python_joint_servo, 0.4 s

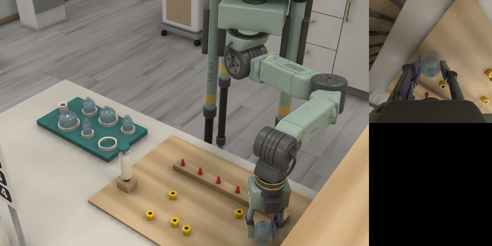R joints -52 99 83 72 83 99 138, 818 157 53, 0 0 -100, 34 -94 0, 44. Torso joints 618. Camera 1576 190 883, -78 -23 -58, -28 96 0
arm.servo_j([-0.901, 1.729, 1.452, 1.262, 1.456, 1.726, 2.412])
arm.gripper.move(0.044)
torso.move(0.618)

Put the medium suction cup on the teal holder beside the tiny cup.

arm.servo_j([-0.896, 1.777, 1.403, 1.421, 1.389, 1.763, 2.232])
arm.gripper.move(0.035)
